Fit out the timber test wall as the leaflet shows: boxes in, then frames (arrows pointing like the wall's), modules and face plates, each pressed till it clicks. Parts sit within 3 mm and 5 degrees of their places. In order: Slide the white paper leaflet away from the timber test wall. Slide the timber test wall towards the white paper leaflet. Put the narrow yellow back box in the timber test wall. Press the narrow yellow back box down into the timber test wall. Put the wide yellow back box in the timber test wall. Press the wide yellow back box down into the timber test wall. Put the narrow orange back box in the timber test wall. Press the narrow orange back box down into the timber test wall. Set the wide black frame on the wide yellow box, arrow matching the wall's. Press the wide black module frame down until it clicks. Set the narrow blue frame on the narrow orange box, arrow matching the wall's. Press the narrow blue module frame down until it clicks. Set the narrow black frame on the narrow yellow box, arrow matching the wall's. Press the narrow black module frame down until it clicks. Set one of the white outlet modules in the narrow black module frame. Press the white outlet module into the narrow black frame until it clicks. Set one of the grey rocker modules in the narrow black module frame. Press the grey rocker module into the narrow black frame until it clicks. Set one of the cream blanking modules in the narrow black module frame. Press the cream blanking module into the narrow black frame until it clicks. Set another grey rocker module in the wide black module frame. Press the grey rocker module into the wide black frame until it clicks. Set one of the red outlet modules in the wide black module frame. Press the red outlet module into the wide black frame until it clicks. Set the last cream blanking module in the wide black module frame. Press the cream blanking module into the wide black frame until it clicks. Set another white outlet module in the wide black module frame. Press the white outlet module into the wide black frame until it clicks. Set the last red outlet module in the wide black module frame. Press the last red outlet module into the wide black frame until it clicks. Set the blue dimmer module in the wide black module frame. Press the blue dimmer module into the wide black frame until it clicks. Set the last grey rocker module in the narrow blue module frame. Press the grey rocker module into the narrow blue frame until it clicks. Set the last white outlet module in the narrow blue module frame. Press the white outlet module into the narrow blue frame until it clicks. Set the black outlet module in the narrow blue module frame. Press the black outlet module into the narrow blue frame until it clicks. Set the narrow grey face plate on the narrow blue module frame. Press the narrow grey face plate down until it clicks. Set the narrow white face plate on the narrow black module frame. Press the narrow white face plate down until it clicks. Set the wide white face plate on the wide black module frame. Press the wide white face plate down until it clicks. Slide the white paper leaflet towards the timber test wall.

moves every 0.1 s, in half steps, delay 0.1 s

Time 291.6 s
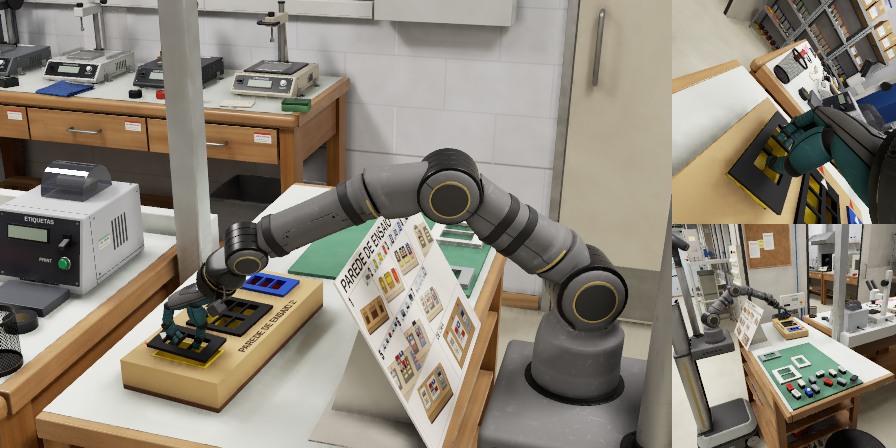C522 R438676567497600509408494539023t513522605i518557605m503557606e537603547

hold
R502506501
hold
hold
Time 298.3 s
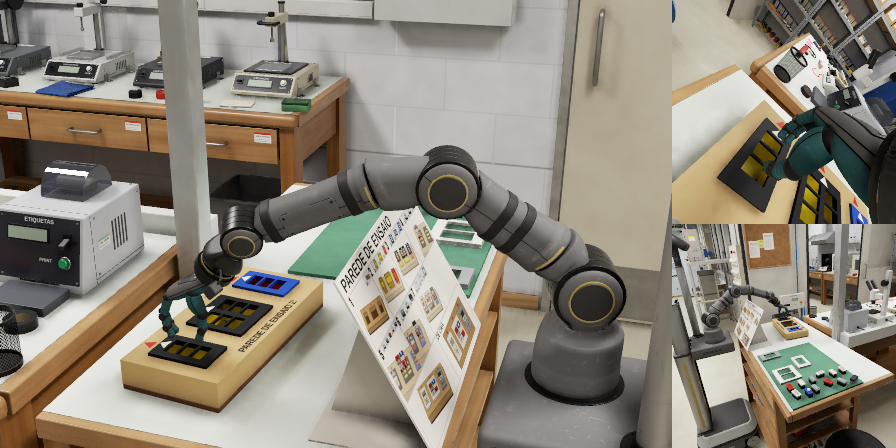C522 R438672567500600500409500541033t513517604i518563605m503565605e538603551

Rt500498500m500499500
B500495500
B500487500
B500476500
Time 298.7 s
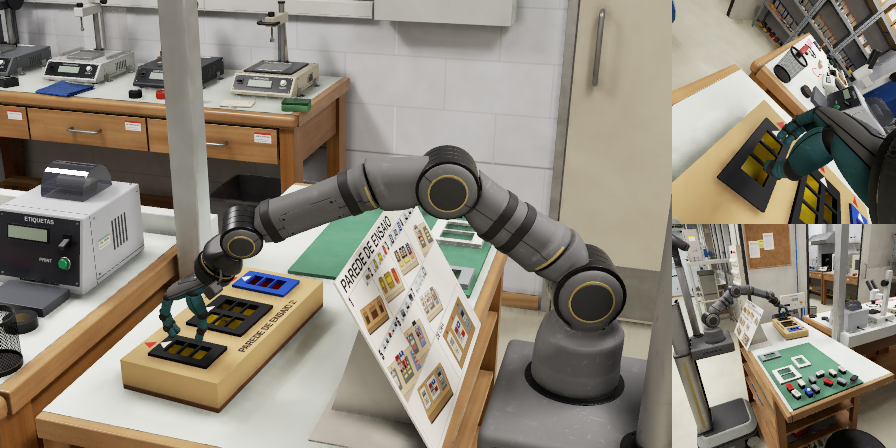C522 R438672567500600500409500541035t513516604i518563605m503564605e538603551

B500467500
B500457500
B499449500
B499441500
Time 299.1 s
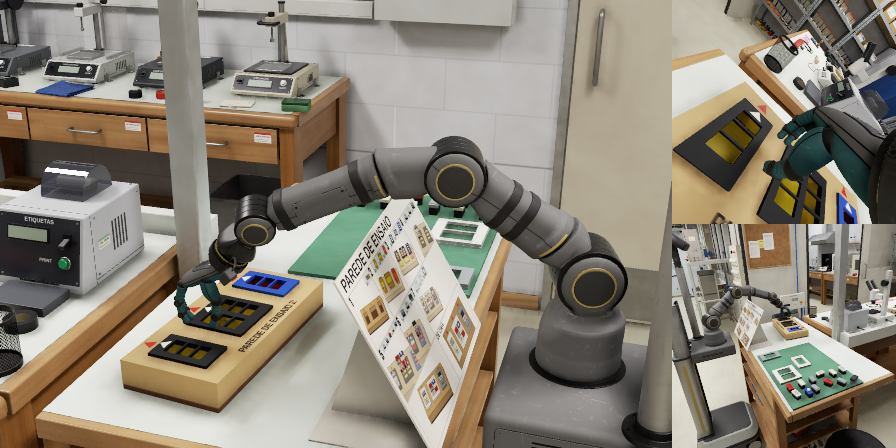C522 R444672583500600500409500541035t513516604i518563605m503564605e544603568

R503498503 B500435500
B500430500
B500426500
B499424499
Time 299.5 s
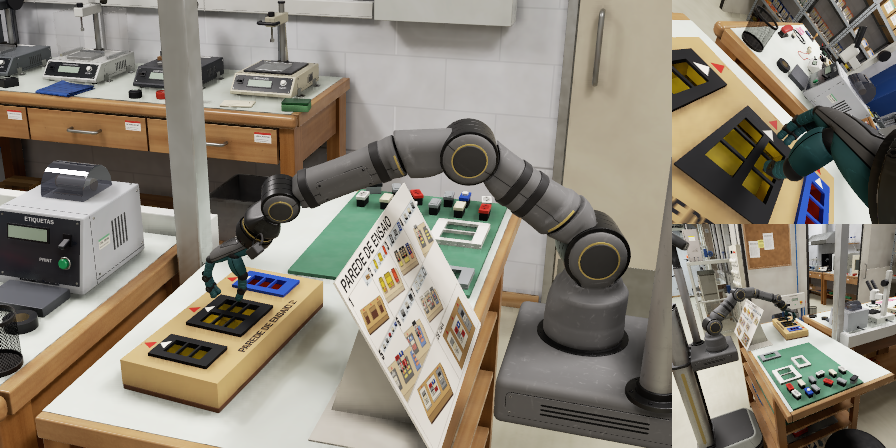C522 R451672605500600500409500541035t513516604i518563605m503564605e550603586

B499423499
B499424500
B500427500
B500431500
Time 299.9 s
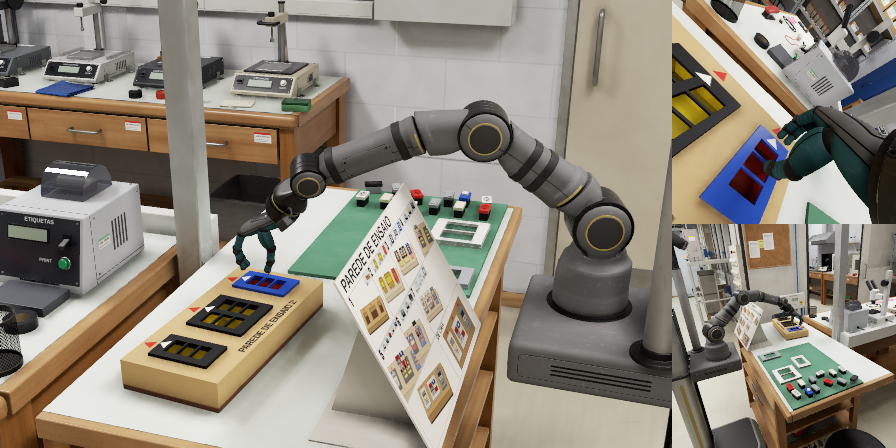C522 R463672637500600500409500541035t513516604i518563605m503564605e563603621

B500435500
B499441500
B499449500
B500458500
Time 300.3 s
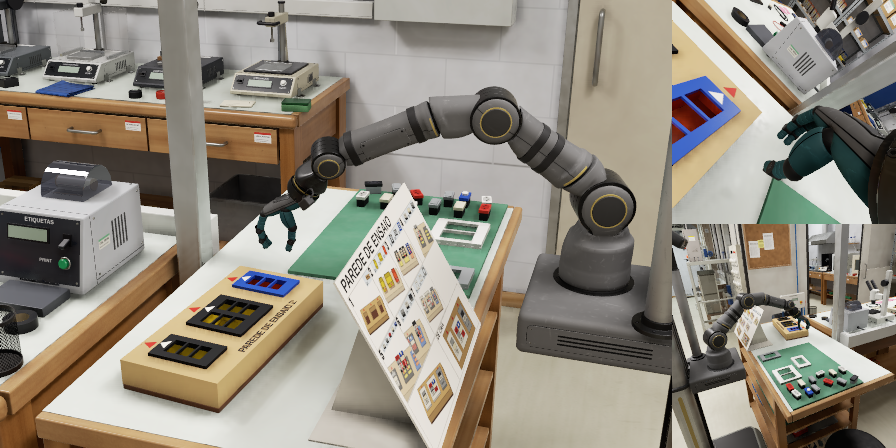C522 R470672658500600500409500541035t513516604i518563605m503564605e569603639

B500467500
B500476500
B500487500
hold
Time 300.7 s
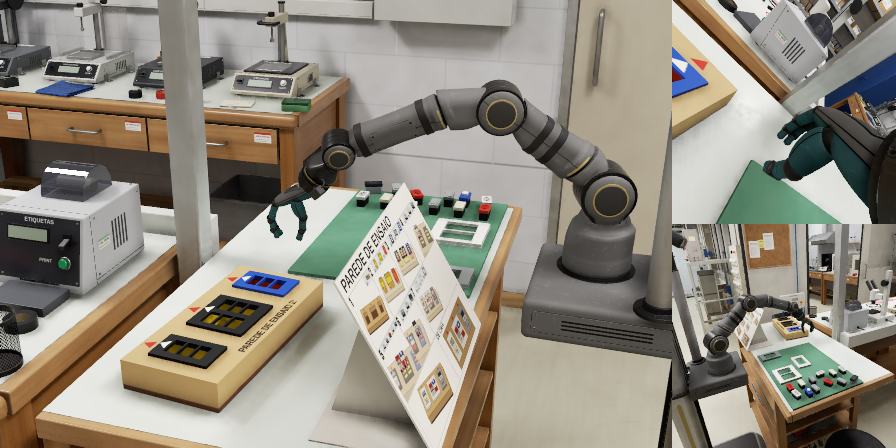C522 R475672670500600500409500541035t513516604i518563605m503564605e574603653

hold
hold
hold
hold
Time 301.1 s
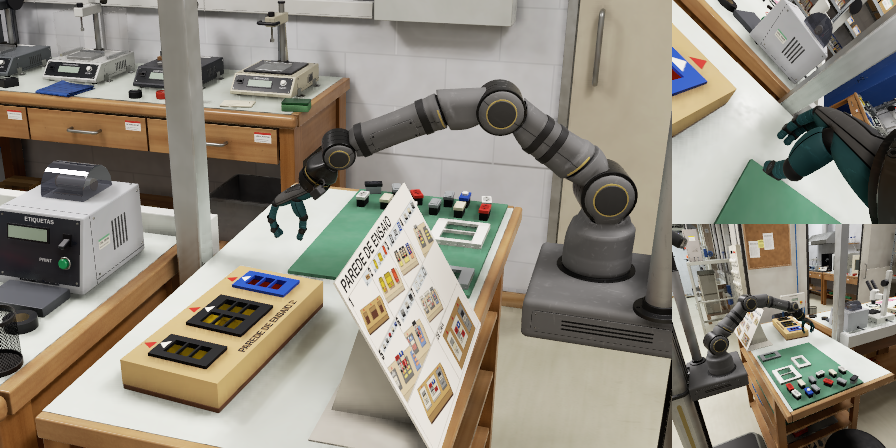C522 R474672669500600500409500541035t513516604i518563605m503564605e574603653

R509500523
R520502548
R536504589500498500500
R550508619
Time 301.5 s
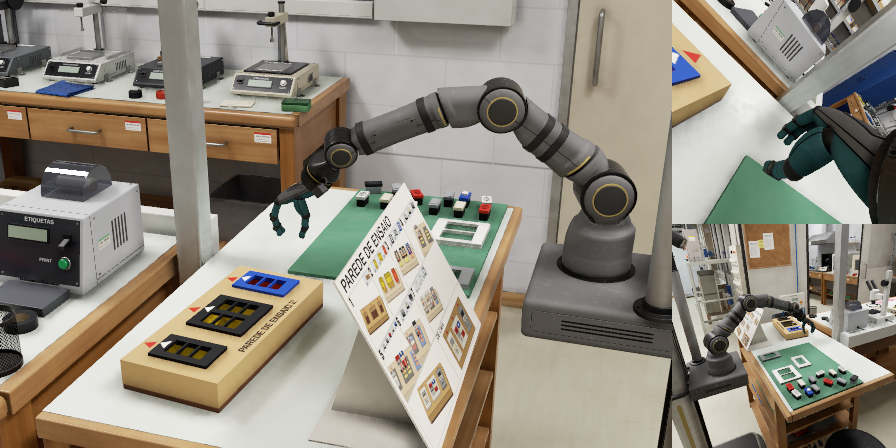C522 R476672673500600500409500541035t513516604i518563605m503564605e575602654

R560510645500496500500
R567512655500494500500
R569510662500494500500
R569510662500494500500
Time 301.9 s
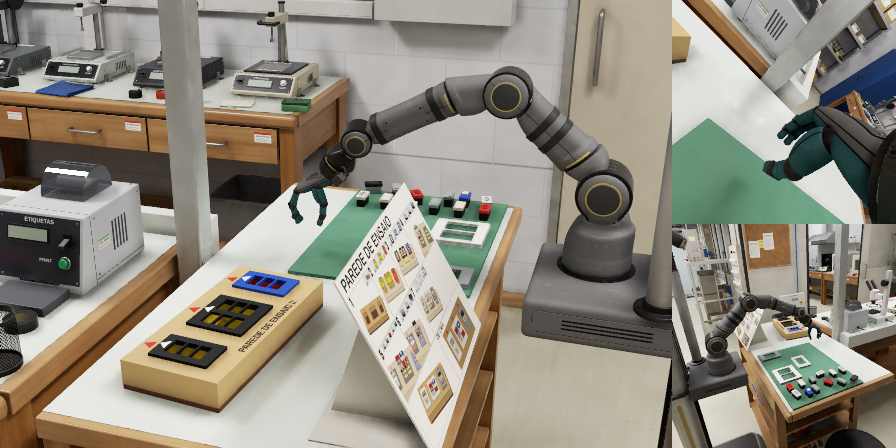C522 R487674698500600500408500538035t513516604i518563605m503564605e582598669

R568510664500494500500
R568510664500494500500
R569510665500494500500
R569510662500494500500
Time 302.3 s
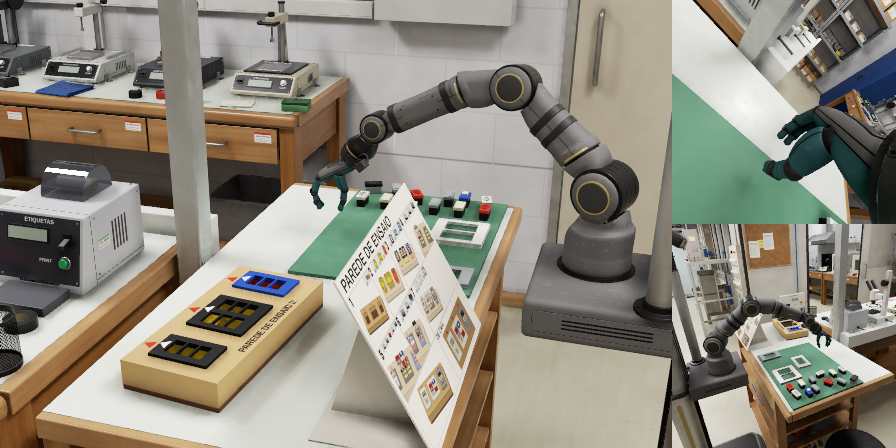C522 R497676721500600500407500536035t513516604i518563605m503564605e587600680

R569510662500494500500
R567512658
R562510646499496502500
R554510624
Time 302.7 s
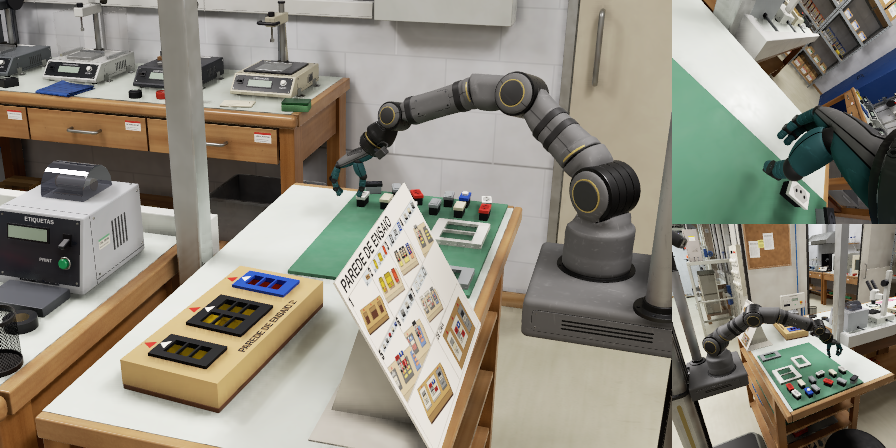C522 R508677747500600500406500533035t513516604i518563605m503564605e593607694

R539508591
R526508563
R516506537
R509506520
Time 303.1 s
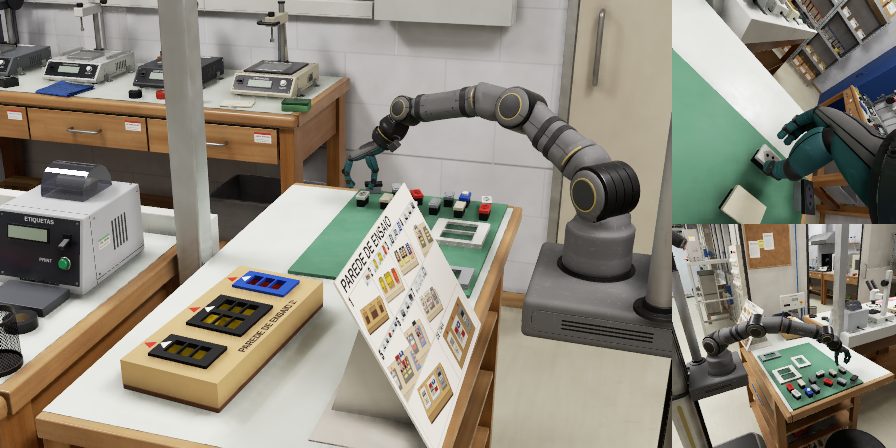C522 R515679763500600499405500532035t513516604i518563605m503564605e595619703

R504502511
hold
hold
hold
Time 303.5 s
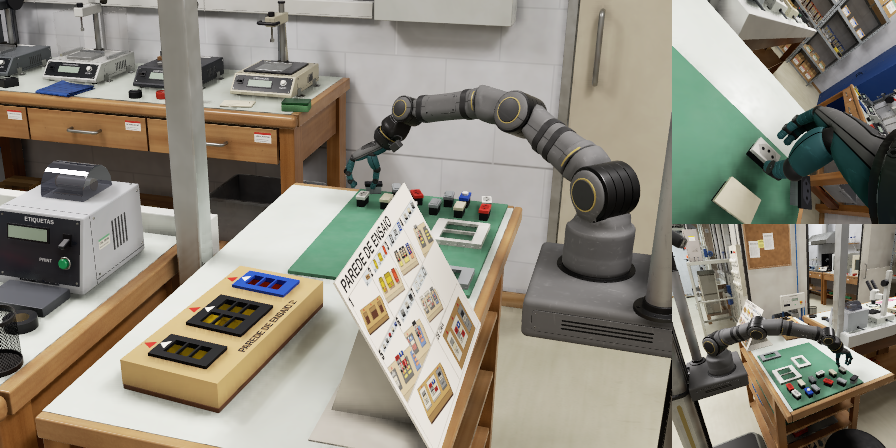C522 R515679764500600500405500532035t513516604i518563605m503564605e595620703

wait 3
R498498499
hold
hold
R500506497
R500514497
R500524497501500498500
R498528499
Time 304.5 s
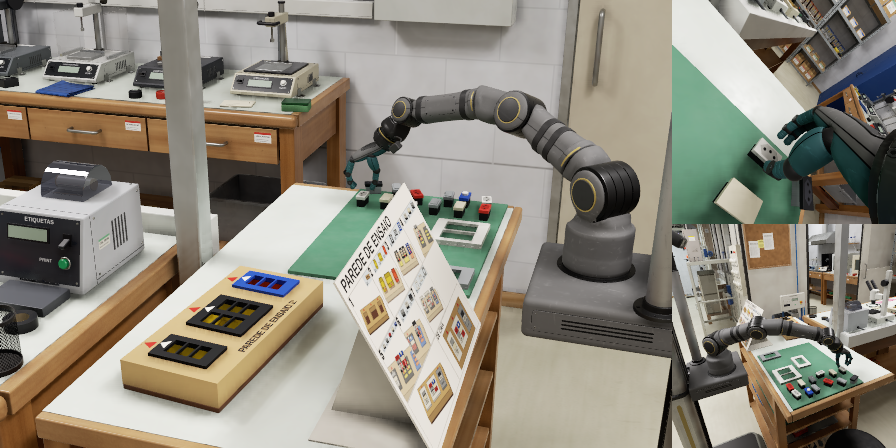C522 R515680764500600500405500532035t513516604i518563605m503564605e595620703

R498526499
R500520500t500502500i500497500m500498500
R500514500t500508500i500491500m500492500
Rt500501500i500499500m500499500
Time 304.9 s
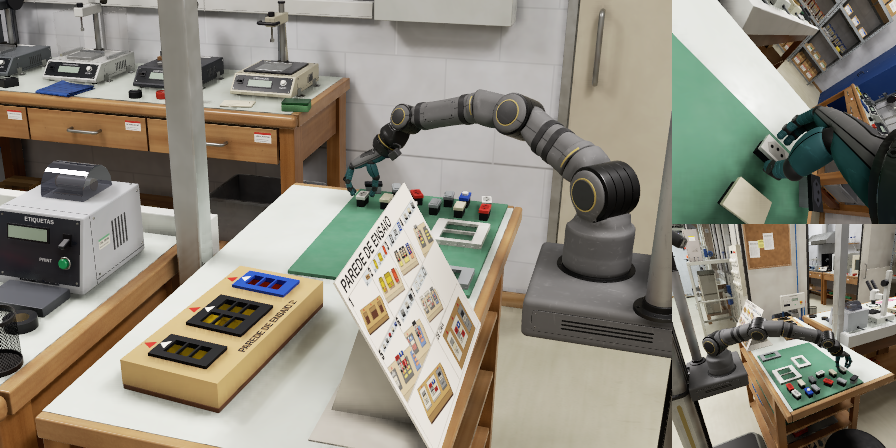C522 R515685764500600500405500532030t513518604i518560605m503561605e594621703

R500504500t500506499i500497499m500499500
Rt500502500i500495500m500497500
Rt500503500i500495500
Rt500503500i500496500m500495500
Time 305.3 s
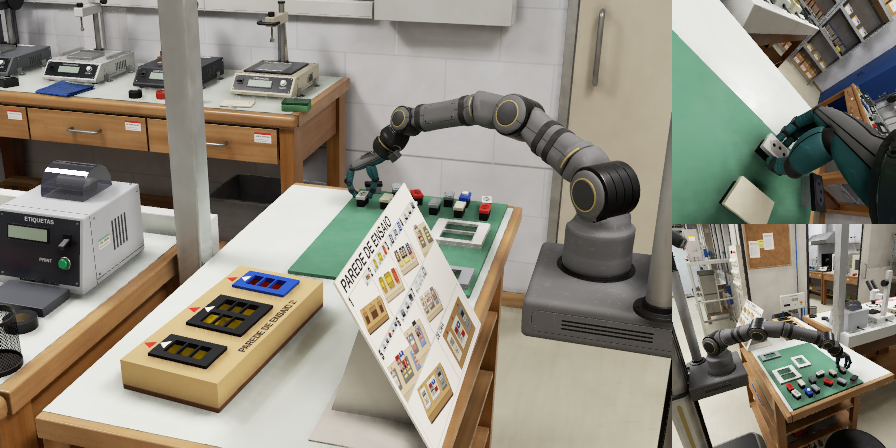C522 R515685764500600500405500532022t513522604i518556606m503557605e594622703

Rt500499500i500499500m500501500
Rt500503500i500496499m500500499
Rt500507498i500494498m500499499
R500498500t501510497i500493498m500497499
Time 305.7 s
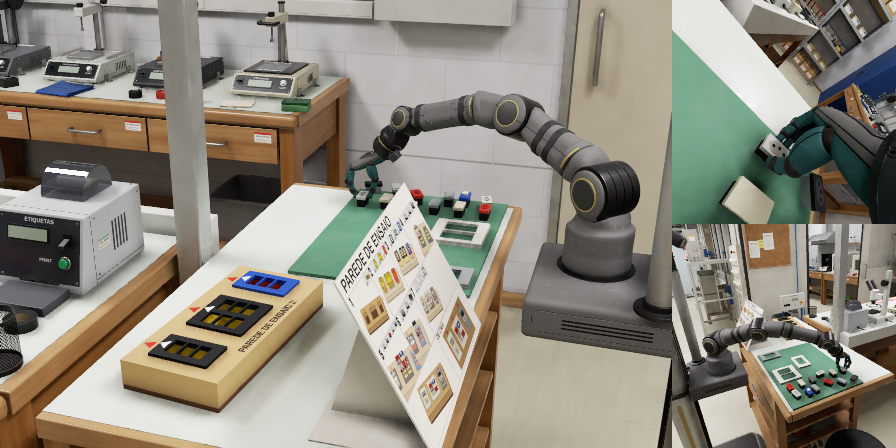C522 R515685764500600500405500532021t513522604i518555605m503557605e594622703

R500488500
R500474500t501509498i499493498m500497500
R500460500
R500456500
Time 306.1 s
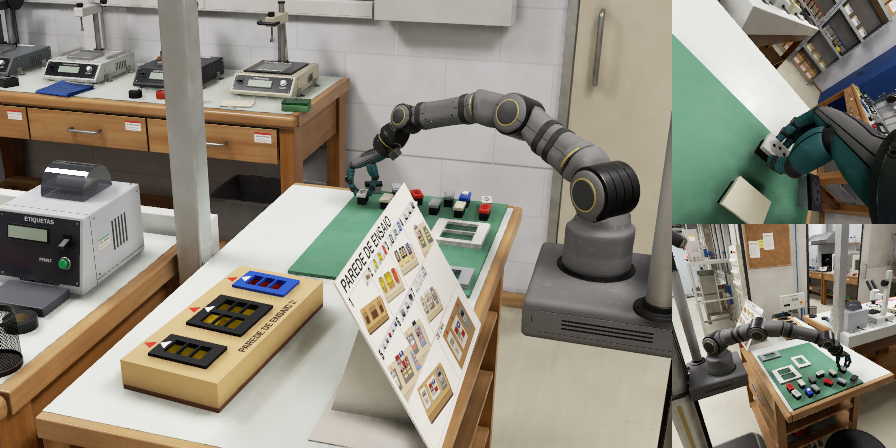C522 R515683764500600500405500532019t513523604i518554605m503556605e594621703

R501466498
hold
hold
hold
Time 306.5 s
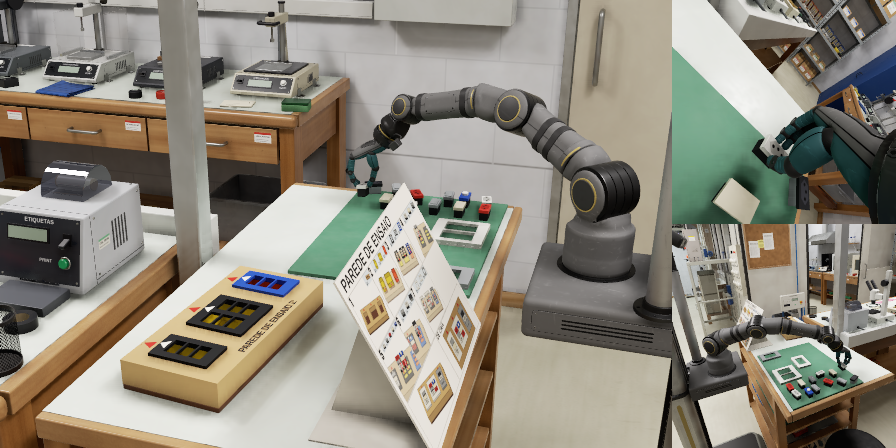C522 R515678764500600500405500532019t513523604i517554605m503555605e595619702

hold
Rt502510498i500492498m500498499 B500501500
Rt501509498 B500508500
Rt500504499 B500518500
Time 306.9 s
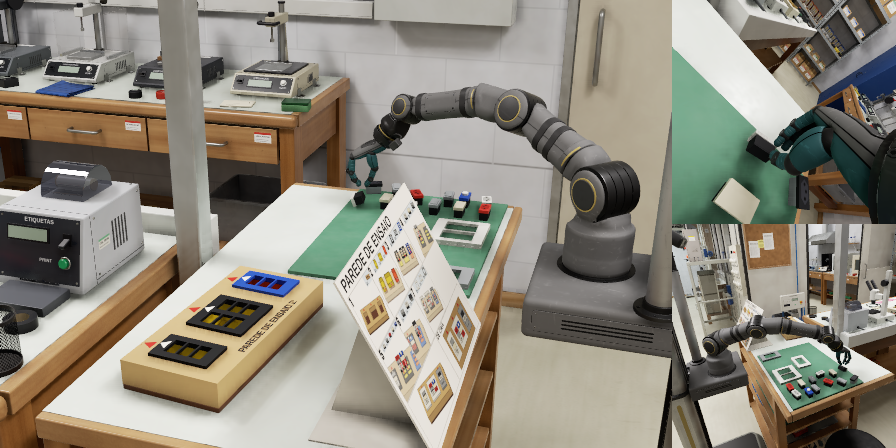C522 R515678763500600500405500532005t514532602i517547603m504552604e594619702

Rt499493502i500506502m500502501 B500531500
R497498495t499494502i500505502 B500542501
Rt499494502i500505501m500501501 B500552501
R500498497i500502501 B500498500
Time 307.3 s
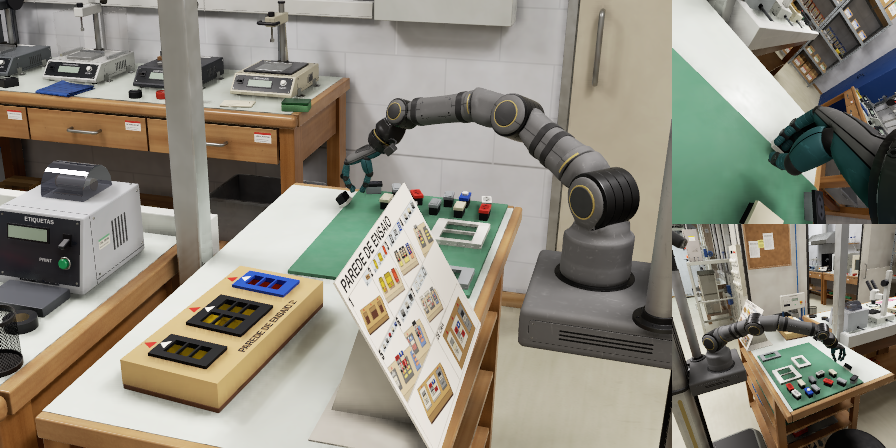C522 R511678751500600500405500532012t513527604i517551605m503554605e591619692

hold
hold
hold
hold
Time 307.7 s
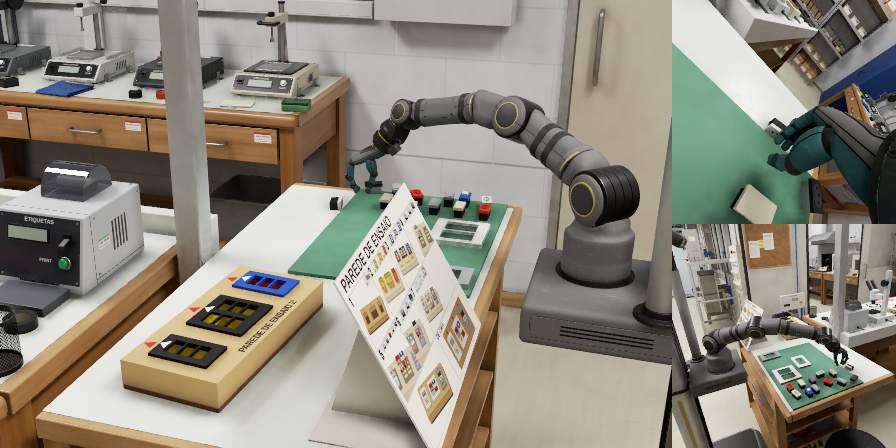C522 R515680760500600498405501532015t512526604i517553606m503553605e591621694

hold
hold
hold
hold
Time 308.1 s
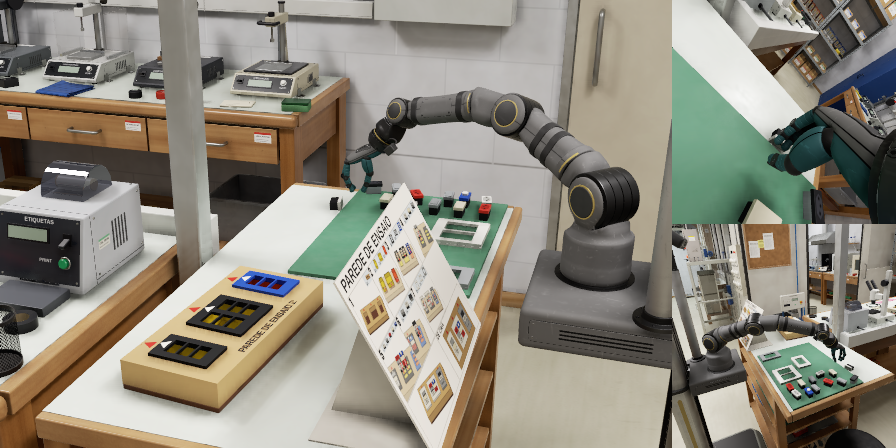C522 R512678754500600500405500532015t512526604i517553606m503553605e591619693

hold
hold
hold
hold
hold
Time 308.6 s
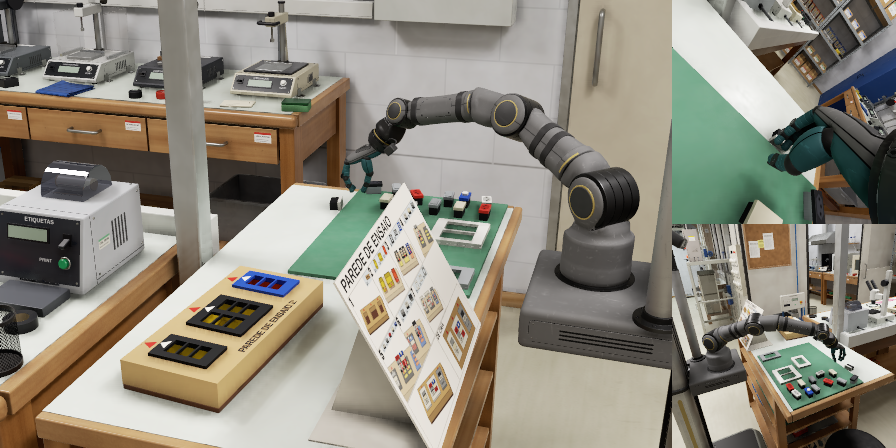C522 R512678754500600500405500532015t512526604i517553606m503553605e591619693

hold
R496500505496508502500
R492500509489518504500t500497500i500503499m500502500
R486502514482534509500t500492500i500509499m500508500
R485502519477548512500t500486500i500514500m500513500
R484502520473560517500t500483500i500517500m500517500
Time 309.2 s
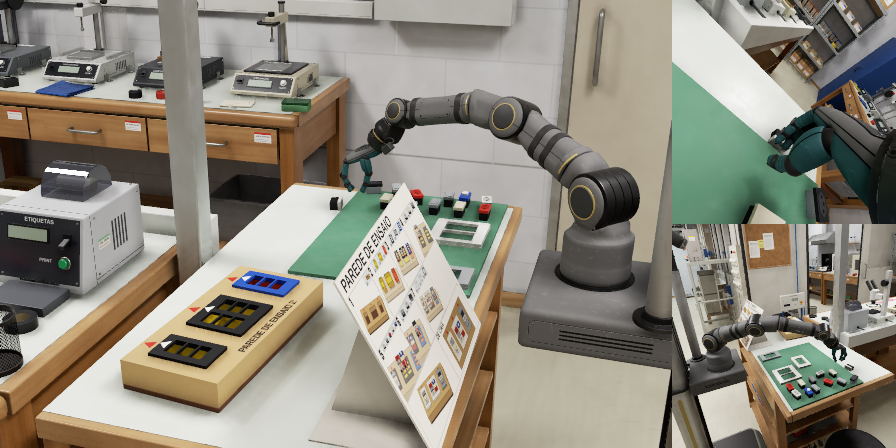C522 R511678755497600494409500542025t512521604i517558605m503558605e589621693

R484504520469566522500t500483500i500516500m500516500
R485504519470570524500
R486504517472570528500
R487502515476570532500
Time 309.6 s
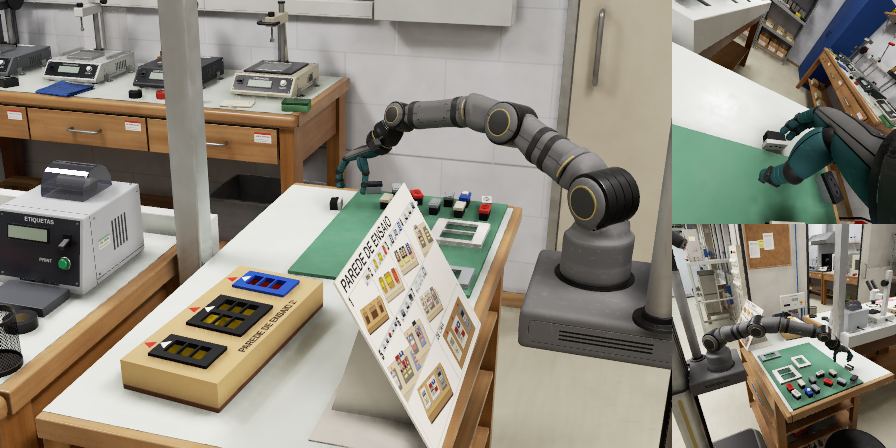C522 R507679758481596481430500572060t512503604i517576605m503576605e588621692

R490504515479570535500
R490504515484570536500
R489506514485570537500
R486506511488570537500
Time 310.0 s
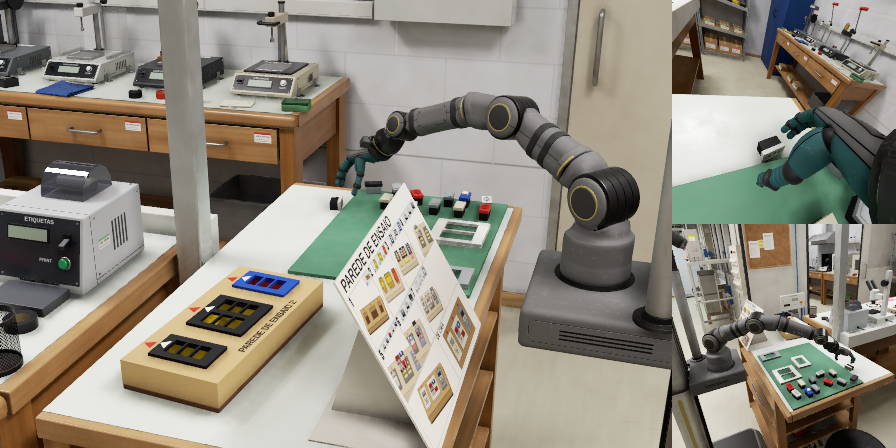C522 R505679760459590482459500591062t512501604i517577605m503576605e588617690

R486506511492566538500
R486504511497556532500
R487504510500546526500
R488506508500532518500
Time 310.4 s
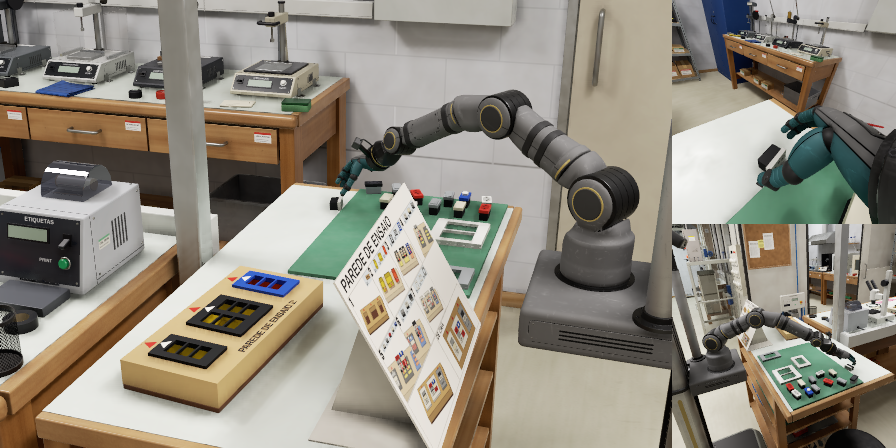C522 R502680763438578496495500600062t512501604i517577605m503577605e582615684

R491508505501522511500
R495508503502514507500
R497508503502508504500
hold
